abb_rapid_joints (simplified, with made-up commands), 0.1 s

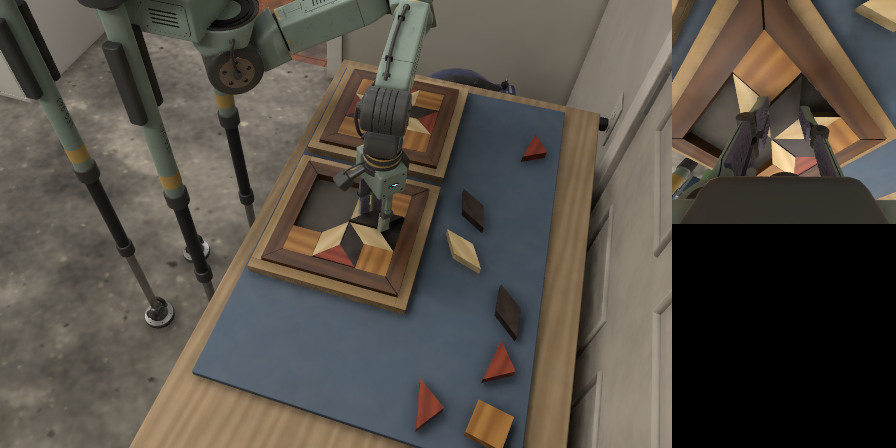R joints -37 107 82 122 -109 -88 -131, 580 -180 58, 0 0 -100, 71 -71 0, 38. Torso joints 609. Base. Camera 716 -825 878, -19 58 -79, 95 31 0
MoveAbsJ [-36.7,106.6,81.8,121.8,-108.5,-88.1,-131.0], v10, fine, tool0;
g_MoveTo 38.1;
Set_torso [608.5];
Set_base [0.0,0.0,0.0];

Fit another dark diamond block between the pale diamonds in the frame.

MoveAbsJ [-36.7,106.6,81.8,121.8,-108.5,-88.0,-131.0], v10, fine, tool0;
g_MoveTo 53.1;
Set_base [-0.2,0.0,0.0];
